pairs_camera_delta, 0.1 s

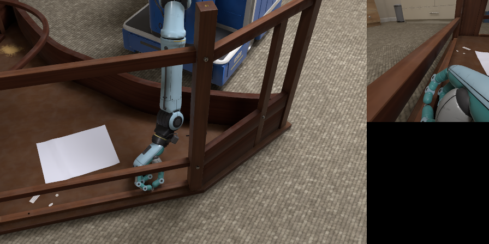R -112 239 1491, 19 96 21, -94 25 -25, 0, tips 20 44 127, 27 65 130, 8 52 76, -12 49 68, -25 48 62. Camera 1287, 2 -69 -72

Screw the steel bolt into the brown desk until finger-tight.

position x=-1 y=+0 z=-2 rotation rx=-0.1 ry=+12.1 rz=+13.3 thumb thumb_x=+3 thumb_y=+12 thumb_z=-6 index index_x=-2 index_y=-11 index_z=-8 middle middle_x=+0 middle_y=+1 middle_z=-1 ring ring_x=+0 ring_y=+0 ring_z=+0 little little_x=+0 little_y=+0 little_z=+0
